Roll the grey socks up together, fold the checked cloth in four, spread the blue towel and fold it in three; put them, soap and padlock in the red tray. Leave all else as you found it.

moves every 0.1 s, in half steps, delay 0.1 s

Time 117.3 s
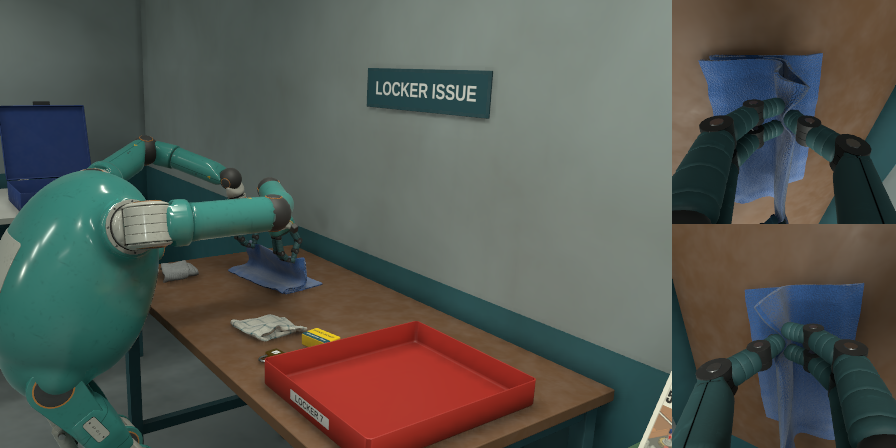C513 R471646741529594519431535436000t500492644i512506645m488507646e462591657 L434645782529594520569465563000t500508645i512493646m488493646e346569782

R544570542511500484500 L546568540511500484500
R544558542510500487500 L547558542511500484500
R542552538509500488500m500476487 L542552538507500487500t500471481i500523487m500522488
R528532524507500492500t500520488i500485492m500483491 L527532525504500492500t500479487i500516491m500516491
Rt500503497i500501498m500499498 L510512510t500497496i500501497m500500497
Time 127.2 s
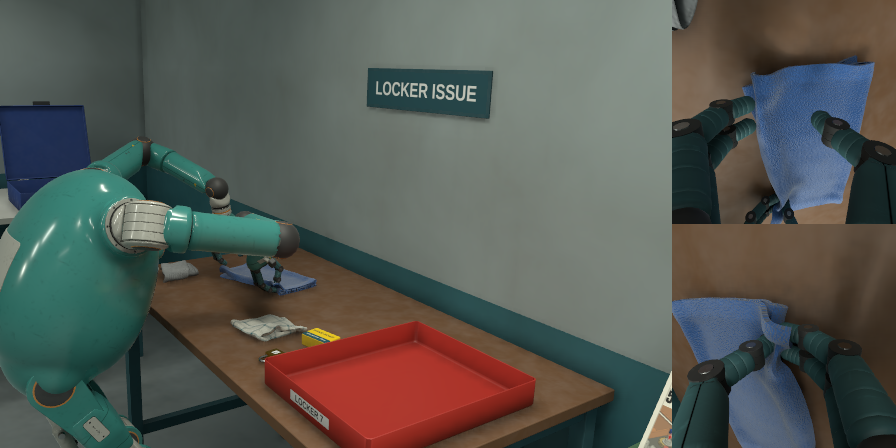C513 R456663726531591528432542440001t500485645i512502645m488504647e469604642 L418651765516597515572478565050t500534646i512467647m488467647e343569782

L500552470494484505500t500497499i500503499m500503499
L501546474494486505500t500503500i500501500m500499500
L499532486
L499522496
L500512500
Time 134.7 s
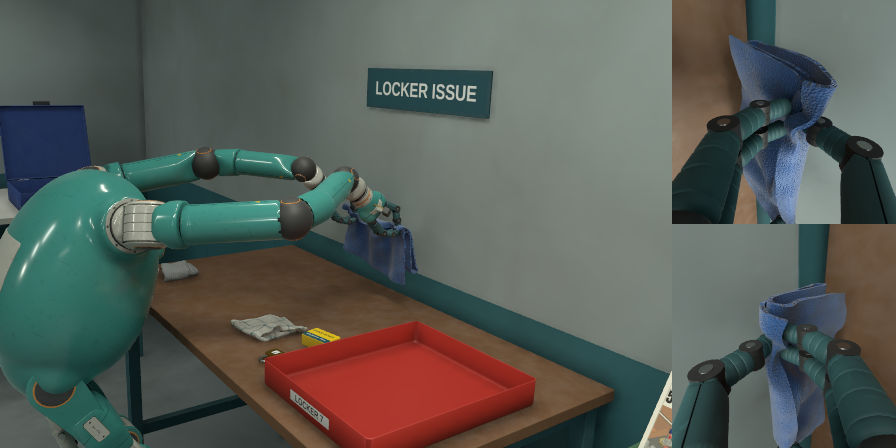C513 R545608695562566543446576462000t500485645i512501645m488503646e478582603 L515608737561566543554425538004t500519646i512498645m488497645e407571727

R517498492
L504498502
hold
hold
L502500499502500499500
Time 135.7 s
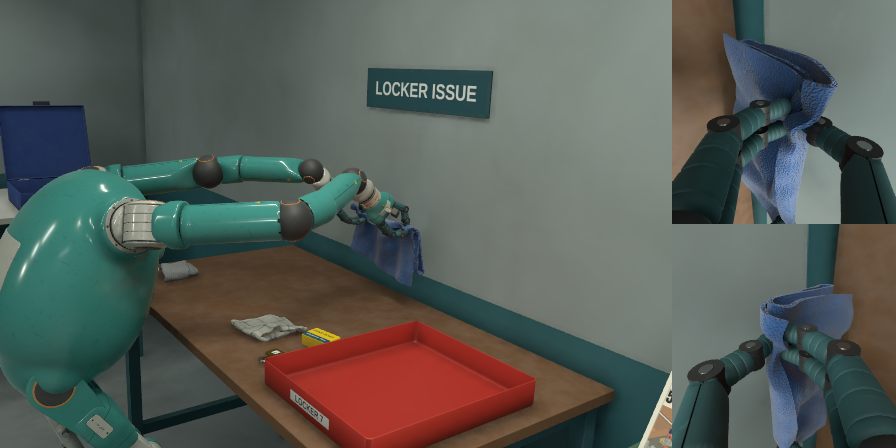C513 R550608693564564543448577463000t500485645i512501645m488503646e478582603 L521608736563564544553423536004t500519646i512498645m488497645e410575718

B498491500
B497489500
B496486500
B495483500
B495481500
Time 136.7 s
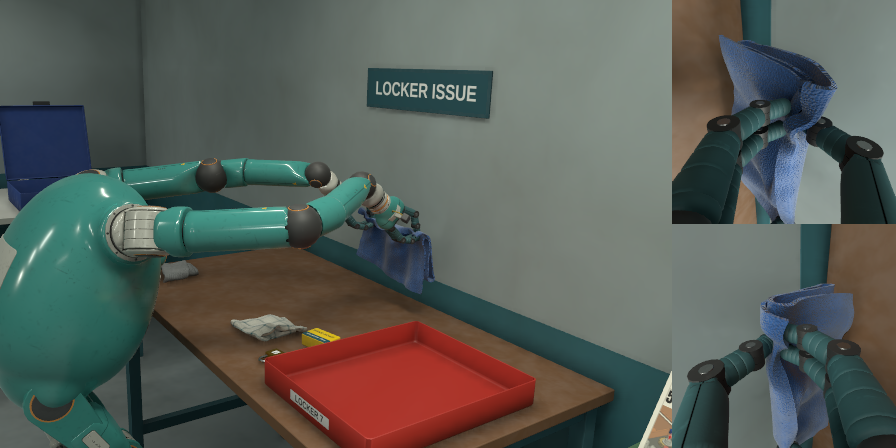C513 R555608676564564543448577463000t500485645i512501645m488503646e484582586 L526608719563564544553423536004t500519646i512498645m488497645e415575700

B491469500
B491467500
B490465500
B490463500
B489462500
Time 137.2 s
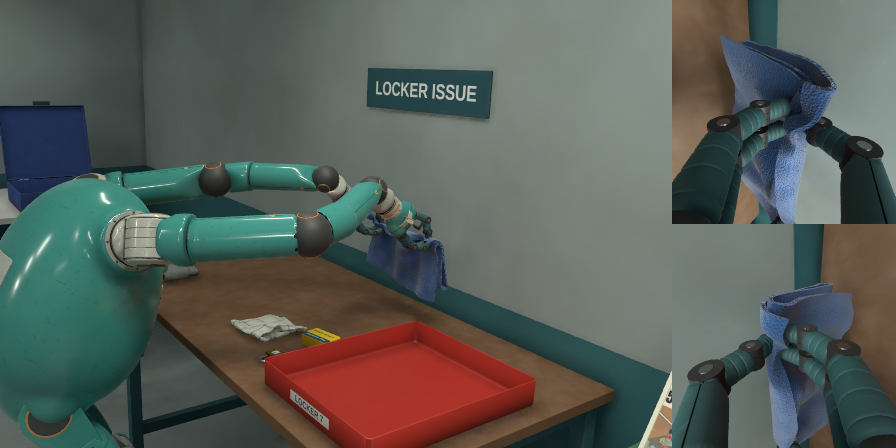C513 R561608659564564543448577463000t500485645i512501645m488503646e490582569 L532608701563564544553423536004t500519646i512498645m488497645e421575683

L500500500 B489462500
B489462500
B489461500
B489460500
B489460499
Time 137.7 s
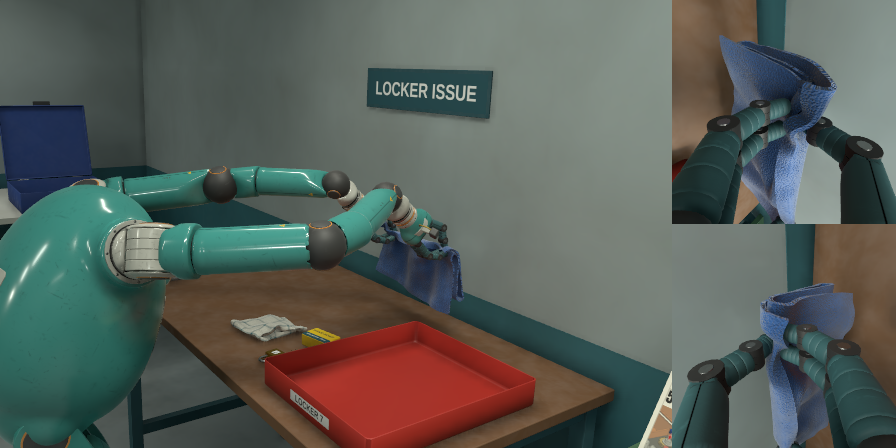C513 R568608638564564543448577463000t500485645i512501645m488503646e497582548 L539608681563564544553423536004t500519646i512498645m488497645e428574663

B489460499
B489461500
B489461500
B489462500
B490463500
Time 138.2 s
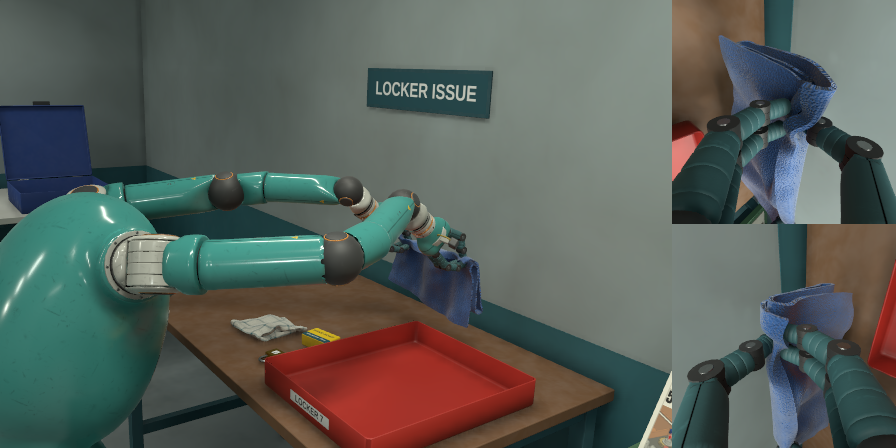C513 R576608617564564543448577463000t500485645i512501645m488503646e504582527 L547608659563564544553423536004t500519646i512498645m488497645e436574642

B490464500
B490465500
B491467500
B491468500
B492471500
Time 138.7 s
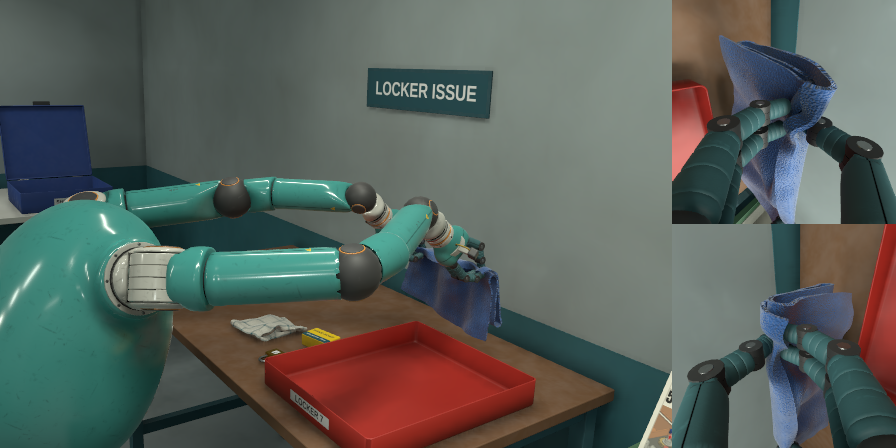C513 R582608597564564543448577463000t500485645i512501645m488503646e510582508 L553608640563564544553423536004t500519646i512498645m488497645e442574622

B492473500
B493474500
B493476500
B494479500
B495482500
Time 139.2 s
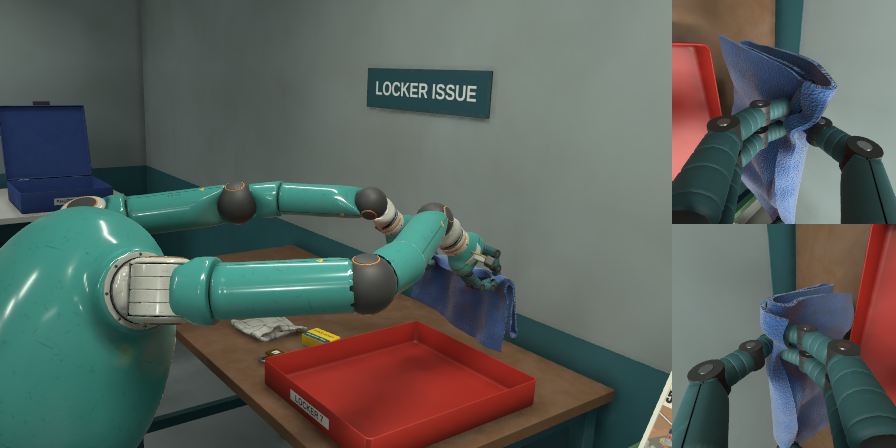C513 R587608583564564543448577463000t500485645i512501645m488503646e515582493 L558608625563564544553423536004t500519646i512498645m488497645e447574608

B496484500
B496486500
B497489500
B498492500
B499495500
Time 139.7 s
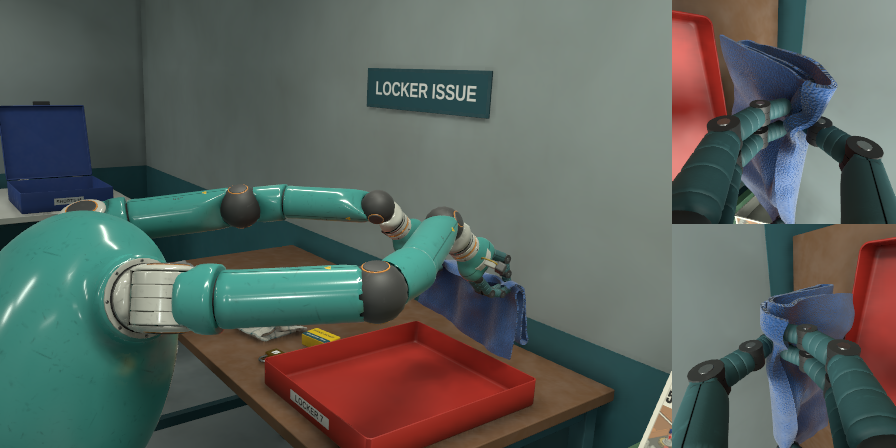C513 R590608574564564543448577463000t500485645i512501645m488503646e518582485 L561608617563564544553423536004t500519646i512498645m488497645e450574600

hold
hold
hold
hold
hold
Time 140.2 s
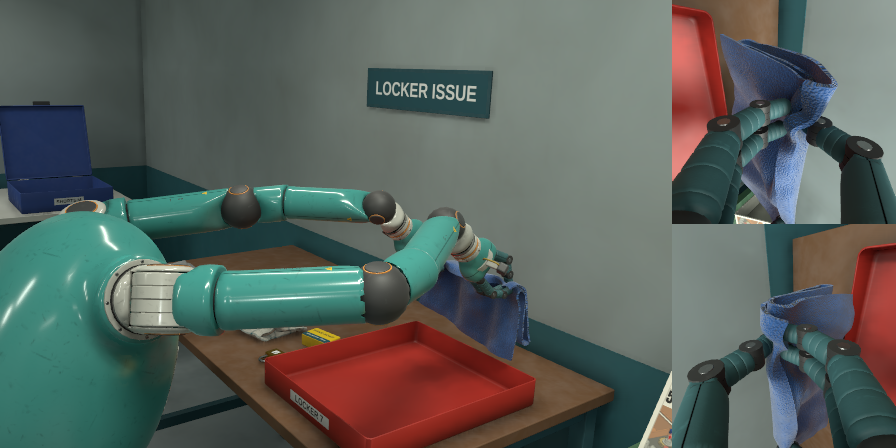C513 R591608574564564543448577463000t500485645i512501645m488503646e519582484 L562608616563564544553423536004t500519646i512498645m488497645e450574599

hold
hold
hold
hold
hold
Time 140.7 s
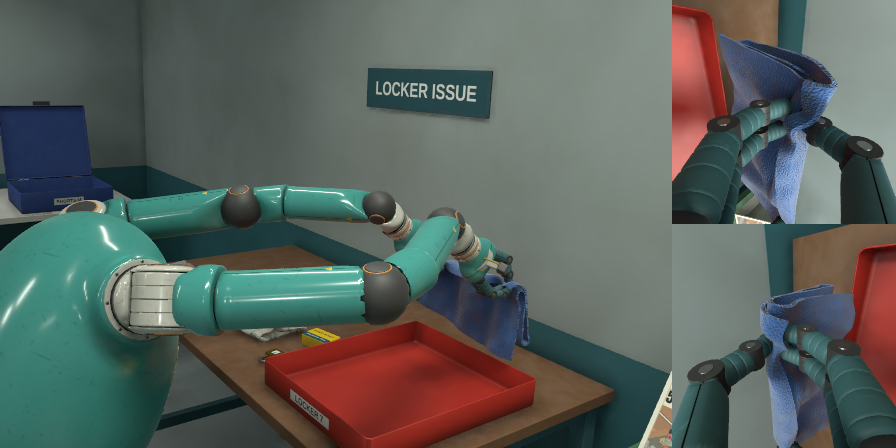C513 R591608573564564543448577463000t500485645i512501645m488503646e519582484 L562608616563564544553423536004t500519646i512498645m488497645e450574599

hold
hold
hold
R477504483498500504500 L479502483498500504500
R456506466496500508500 L456506466495500506500
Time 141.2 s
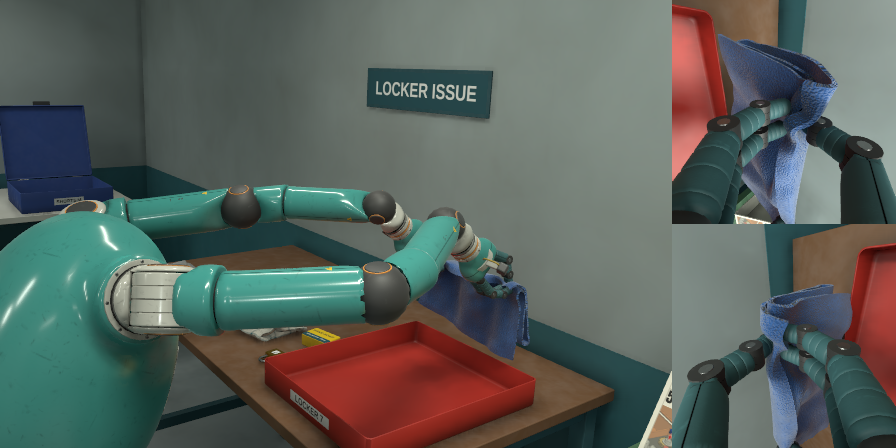C513 R591608573564564543448577463000t500485645i512501645m488503646e519582484 L562608616563564544553423536004t500519646i512498645m488497645e451574599

R452514461496500508500 L449514463495500506500
R458534469496500508500 L456532468495500506500
R472558476496500508500 L470554478495500506500
R486576488495500506500 L486574488496502505500
R490584493496500505500 L490584493498502504500
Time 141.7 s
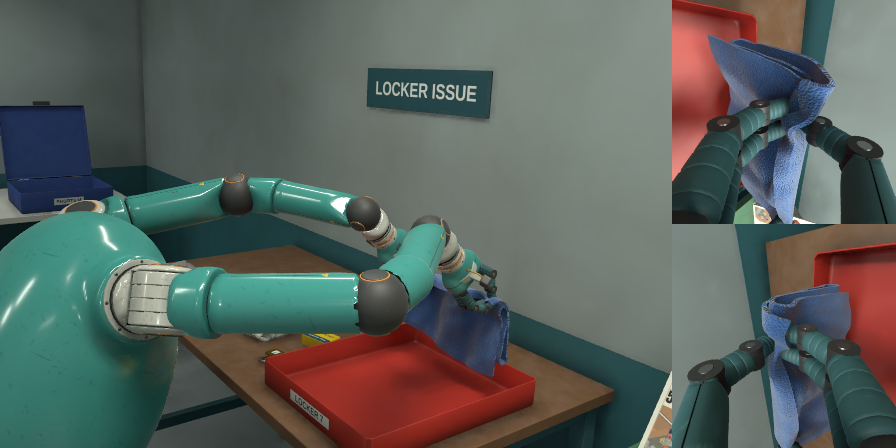C513 R580615565559570541442572461000t500485645i512501645m488503646e517583473 L551615608559570541557428540004t500519646i512498646m488496645e447571611

R484582489498500504500 L484582489498500504500
R474576482498500504500 L474576482498500504500
R465572474 L465572474498500504500
R460572470498500501500 L459572473
R457572470497500502500 L455570471498500501500
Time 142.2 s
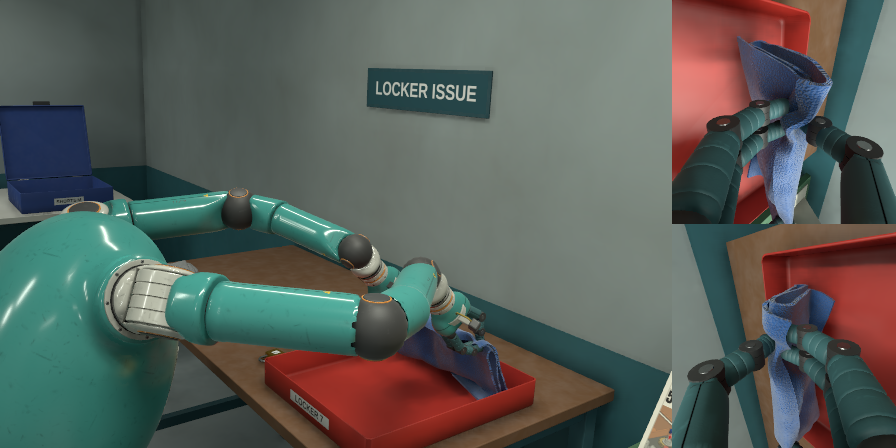C513 R574637561556573539440569459000t500485645i512501645m488503646e517590469 L545637604556573539560432541004t500519646i512498646m488496646e447580614

R455566471498500504500 L455564471498500504500
R457560470498500504500 L457560470498500504500
R457556470498500504500e491508475 L457556470498500504500
R458552472498500504500e493504480 L458550472496500505500
R466540476498500504500t500529483i500482489m500478487e493506480 L466540478t500468483i500520488m500520489
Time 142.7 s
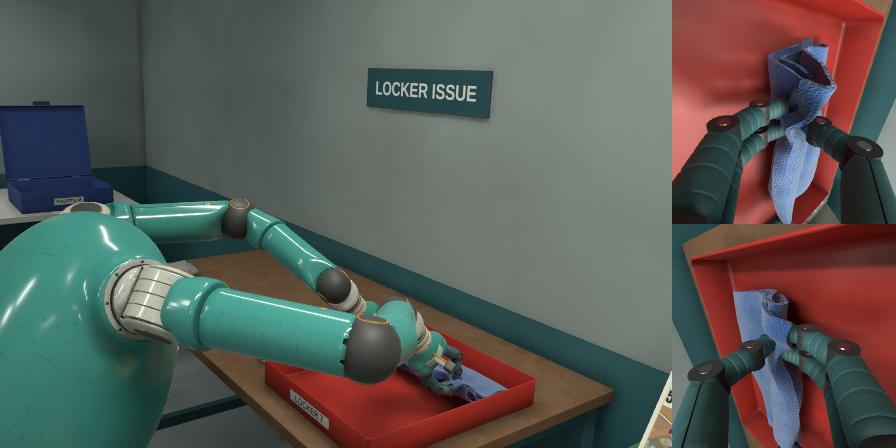C513 R562655553554575537438566457000t500485645i512501645m488503646e514595461 L533655595554575538562434543004t500518646i512498646m488496646e446586617

R482522486t500518492i500495496m500491494 L483522488t500479491i500507495m500508495
Rt500502498i500511500m500509499 Lt500495498i500490500m500492500
Rt500494500i500518501m500516500 L500500500t500502500i500484501m500485501
Rt500492501i500517501m500516500 Lt500503500i500484501m500486501
Rm500511501 Lt500504500i500488500m500489500
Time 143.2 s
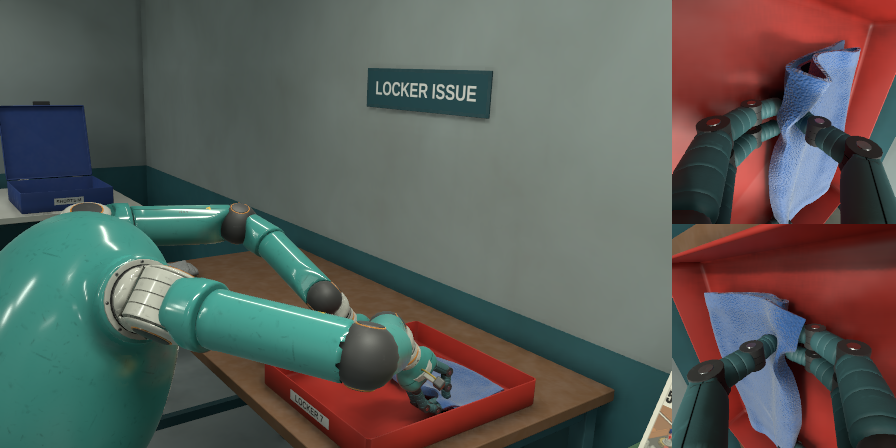C513 R558660550553576537437565457008t500485644i512510645m488511646e513596458 L528660592553576537563435543013t500518646i512488646m488488646e446588617

Rt500498501i500504501m500504501 Lt500502500i500496500m500496500
Rm500500501 Li500501500m500500499
R492500496496500505500i500499500 L494498495496500505500m500502500
R476498485490500513500 L475498484489500516500
R463498475484500522500i500499500 L463498475484500522500e496484508
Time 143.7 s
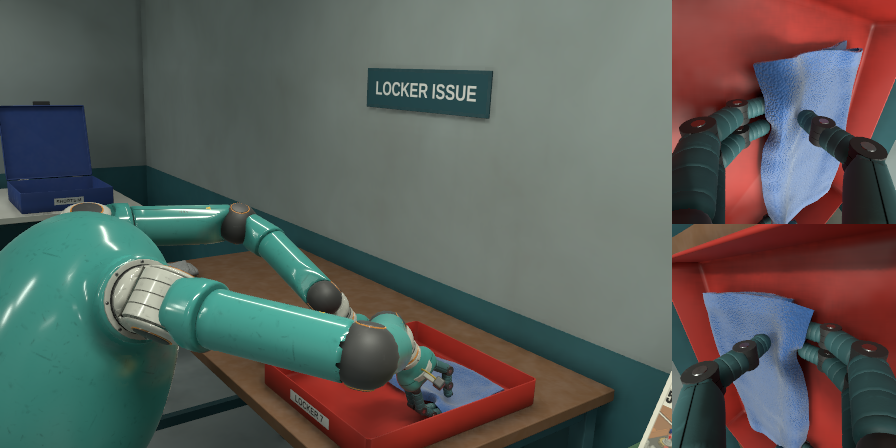C513 R557660549552578536436563456024t500479646i512521647m488521647e513595458 L528660592552578536564437544024t500521646i512480647m488480646e446588617

R460498470484500525500 L459498473484500525500
R465480474482500526500 L465478477482500526500
R477442483478500530500 L475442484480500530500
R482412496477500533500t500493500i500507500m500507500 L482414493477500533500t500507500i500492500m500492500
R480404510476500534500t500492500i500508500m500508500 L481406505477500535500t500508500
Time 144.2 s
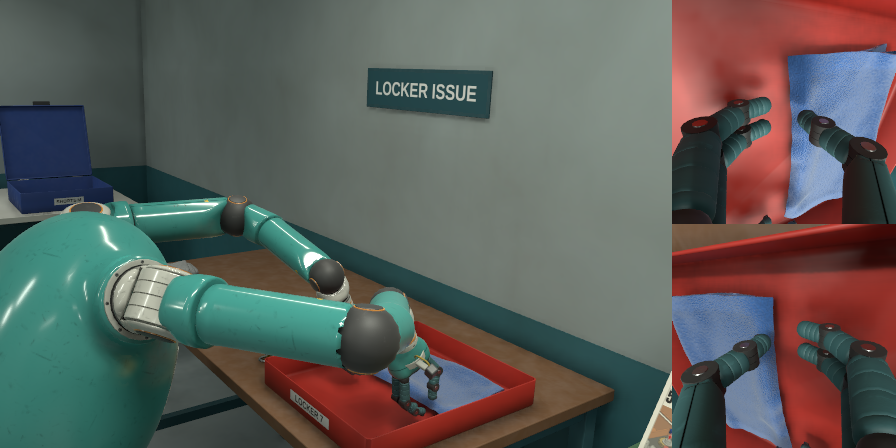C513 R548655542533592522424539448023t500479646i512520647m488520647e514588458 L518655586532592522576461552024t500521646i512480647m488480646e445583619

R466420531479498529500t500493500 L471422522480500530500i500493500m500493500
R448452557488498517500 L457452543488500517500
R434476578493498508500 L447478563493498508500
R427490592495498506500e514500590 L441492571496496505500
R423496597495498506500 L440496573496496505500
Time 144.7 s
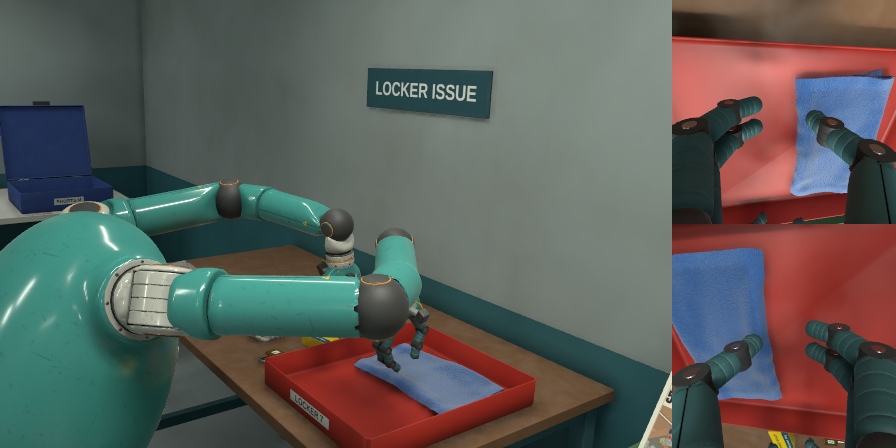C513 R536638553512599508419515443039t500471646i512527647m488528647e518584475 L508638593512599508581486557040t500529646i512472647m488472647e439576629

R423498594496498505500 L440498573495498506500
R423496594496496505500 L439496575496498508500
R423498594496496505500 L438496573498496507500
R423498594496498505500 L439498572496496505500
R423498594496498505500e470496606 L440498573496498505500e433492547
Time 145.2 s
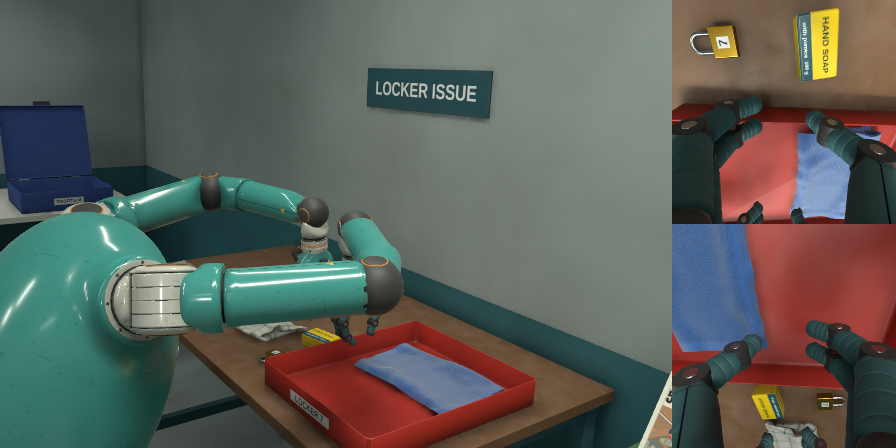C513 R515637579507600504420508440040t500471646i512528647m488528647e518585503 L491637613507600505580492560040t500529646i512472647m488472647e423575647

R421500594496498505500e462494605 L439498575495498506500e432490542
R421500591496498505500e455498600 L436500571495498506500
R419508588498496504500e449504595 L433508567498496507500
R417510586500496503500 L430510564
R415516580503496500500 L427516559500496500500
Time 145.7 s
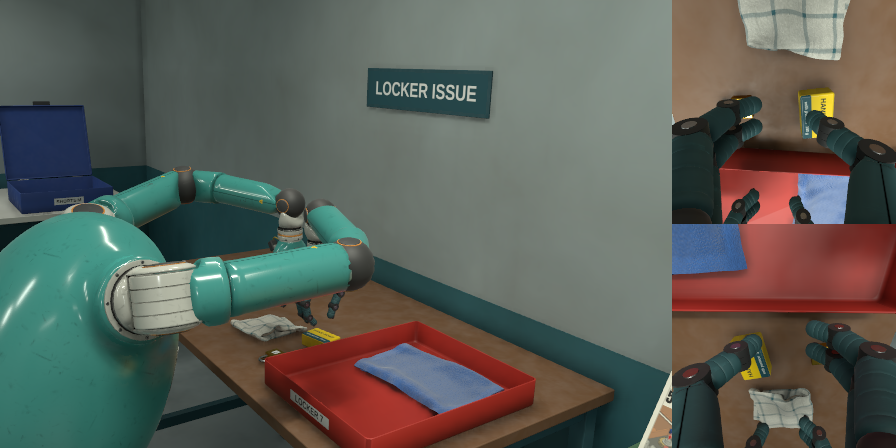C513 R493637604502600501421502438040t500471646i512528647m488528647e507585531 L474637632502600501579498562040t500529646i512472647m488472647e404574658

R412522575505496496500 L419522555503496498500
R409526572505494494500 L416526552506494495500
R407530569505494494500 L415530547505494494500
R406534567508496494500e422508562 L411534545505494494500
R404536566508496494500 L408534545505494494500
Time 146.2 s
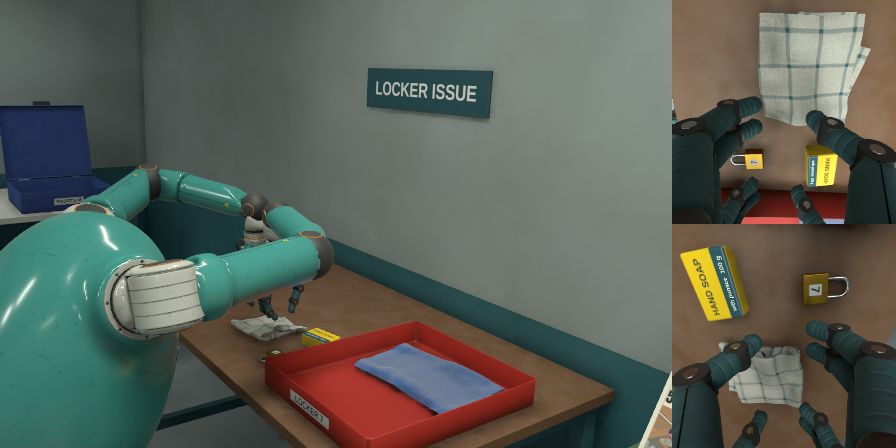C513 R469643625504600503424505435040t500471646i512528647m488528647e488588552 L452643647505600504576494565040t500529646i512472647m488472647e378574665

R423528551506496495500 L427528536
R461514528503496498500 L463514518502498499500
R493502508
hold
hold
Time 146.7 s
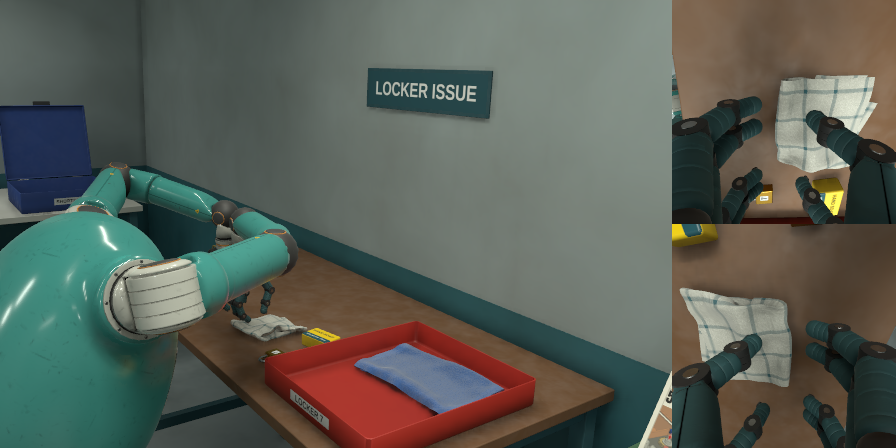C513 R454649636508599507427511433040t500471646i512528647m488528647e473589562 L437649654508599507573489567040t500529646i512472647m488472647e362574664

hold
R500504500 L498504501
R502528499500502500500 L501528502500502500500
R503556500500504500500 L504556502500504500500
R501564502500504500500 L505562504
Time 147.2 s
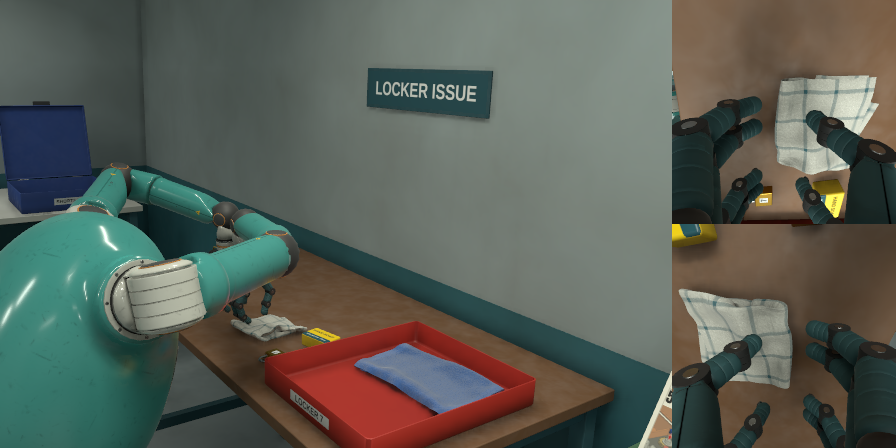C513 R454651636508599507426511433040t500471646i512528647m488528647e473591561 L437651654508599507574490567040t500529646i512472647m488472647e362574664

R501556502 L505556504502502499500
R500538500 L501538502
R502524499 L500524500
R500512500 L500512500
R500510500 L500510500
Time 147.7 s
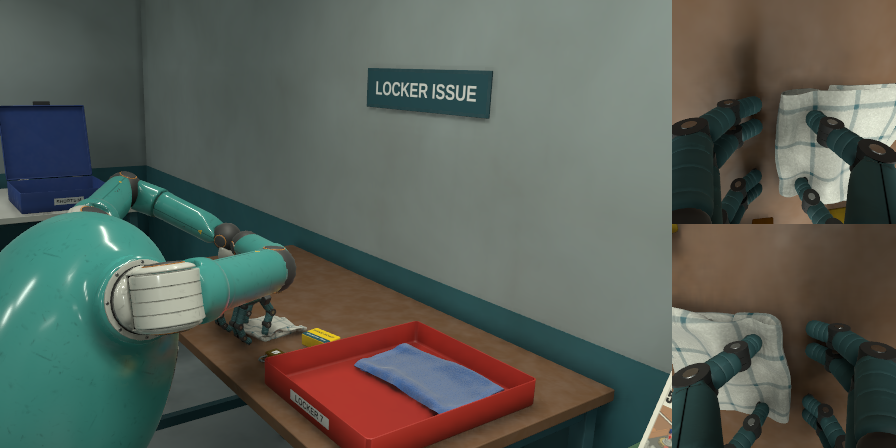C513 R454663636508599507425511434040t500471646i512528647m488528647e471598561 L438664655508599508575489565040t500529646i512472647m488472647e365580666

Ri500501500m500501500 L500510500
R501508502
R501506502i500502501 L501508502m500498501
Rm500502501 L501506502i500498501
Ri500503501
Rt500504500i500499501m500499501 Lt500496500i500501501m500501501
R502506503500502497500t500506500i500496501m500496501 L504504502t500494500i500504501m500503501
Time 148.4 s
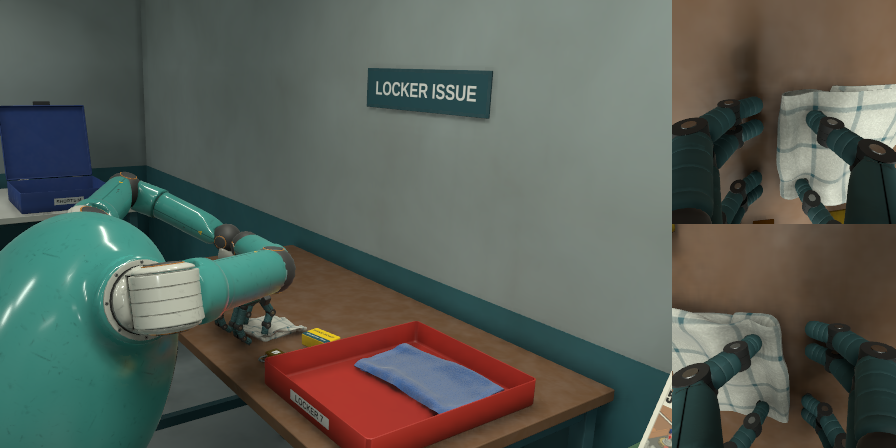C513 R454664636508599507425510434039t500471646i512527646m488527646e471598561 L438664655508599507575489565039t500529646i512473646m488473646e365580666

R505506504 L505504504500500497500m500504501
R506506505503500498500t500506499i500495500m500496500 L506506505502500496500t500494499i500505500m500504500
R508506507505500496500t500506500i500495500m500495500 L505506506t500494500i500505500m500505500
R508506507504500495500t500505500i500495500m500495500 L505506506505500496500t500495500i500505500
Rt500505500i500496500 L505504506t500495500i500504500m500504500
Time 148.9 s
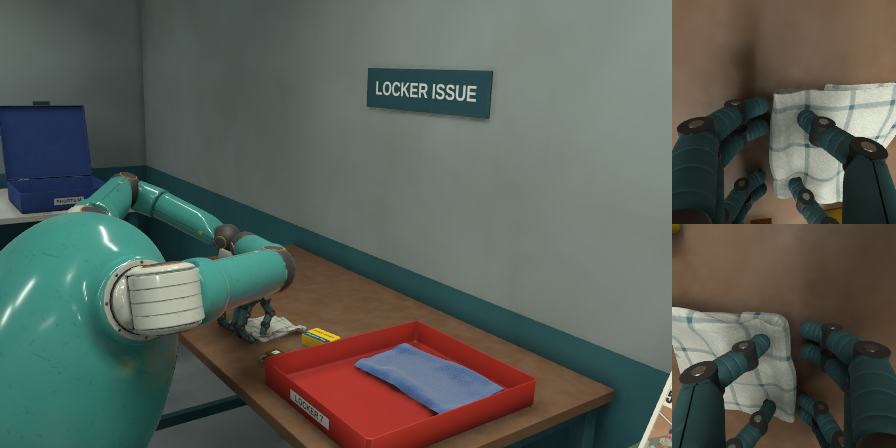C513 R455664637510599509425513435024t500480645i512521646m488521646e471598561 L439664655509599508575488565024t500520645i512479646m488478646e365580666

R505504504502500496500t500505500i500496501m500496501 L505504506504500495500t500495500i500504501m500504501
R506504505504500495500t500505500i500496501m500496501 L505506506504500495500t500495500i500504501
R506504505505500494500t500505500i500496500m500496500 L504506505504500495500t500495500i500504501m500504501
R506506505505500494500t500505500i500495500m500495500 L504506505505500494500t500495500i500505500m500504500
R506506505505500494500t500505500i500495500m500495500 L505506506507500492500t500495500i500505500m500504500
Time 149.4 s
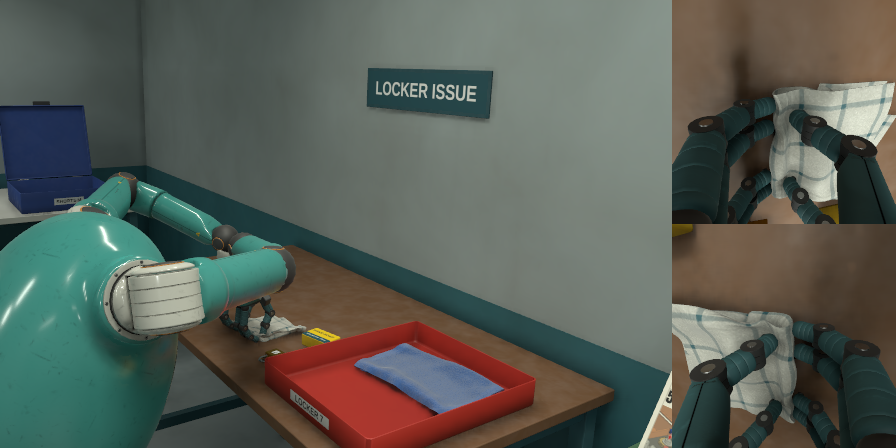C513 R456664638514598512426518436011t500486646i512515646m488515646e472598561 L440664656514598511574482564011t500513646i512486647m488484646e365580665

R508506504507500492500t500506499 L505506506508500494500t500495500i500505500m500504500
Rt500506499i500495500m500496500 L504506505505500496500t500494499i500505500
Rt500501499i500499500m500495500 Lt500493499i500505500m500504500
Rt500501499m500495500 L500508503t500498499i500505500
Rm500495500 Li500506499m500504500
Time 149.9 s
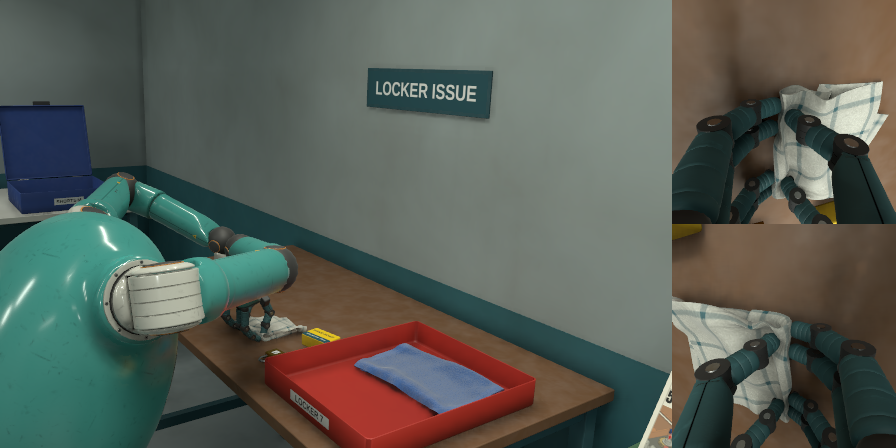C513 R457664638517597515426523436007t500487646i512513647m488510647e473597561 L441664657518597515574477563003t500509647i512490647m488488646e364580665

Rm500494500 Li500501499m500505500
Lm500505500
Ri500501500m500494499 Lm500505500
Rt500507497i500497499m500495498 Lm500505500
Rt500519491i500488495m500487493 Lm500501500
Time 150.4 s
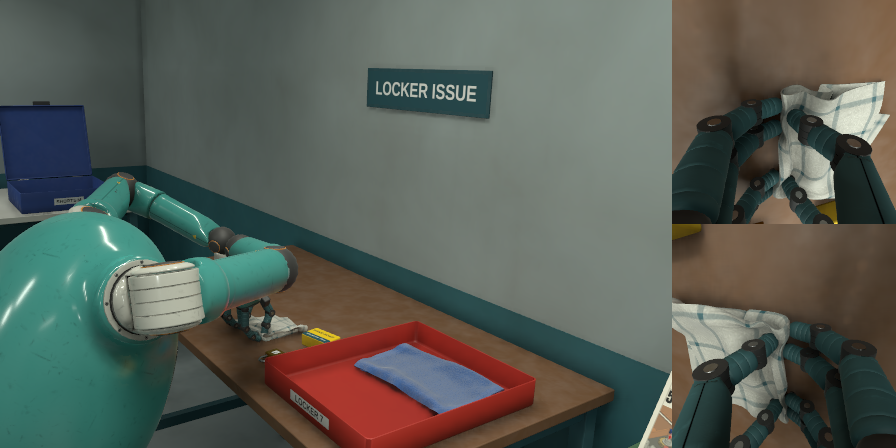C513 R457664638517597515427523436004t500487646i512512646m488504647e473598561 L441664657518597515574476563003t500511646i512491647m488492647e364580665

Rt500528484i500480491m500479488 Lt500485493i500510496m500509496
Rt500530481i500479490m500477486 Lt500474485i500519491m500518490
Lt500468479i500525487m500524486
Rm500476486 Li500524487
Lt500471481
hold
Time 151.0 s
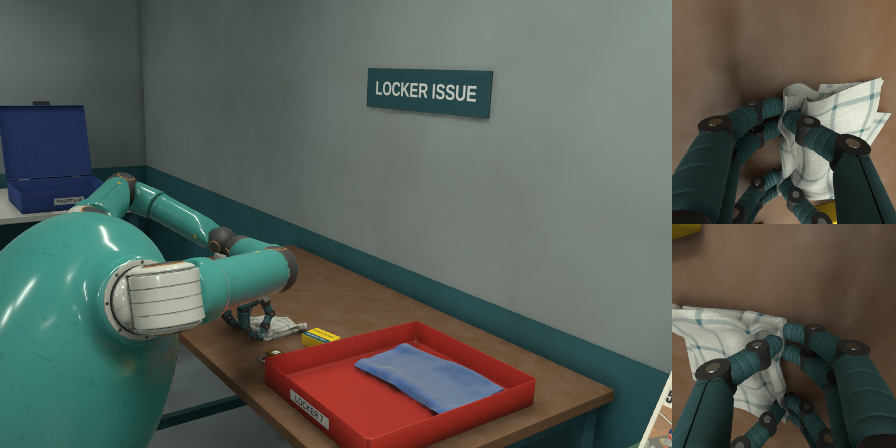C513 R457664638518597515427523436000t500491645i512506644m488504646e473598561 L441664657518597515574476563000t500507644i512492646m488493647e364581665

hold
R510450497500504497500 L508454501502502499500
R519396495504508495500 L518400501504506495500
R525370493505510494500 L524372499505508494500
R524374492505508494500 L523374497506508495500
R524378492505508494500e513426490 L526376498505508496500e501460492
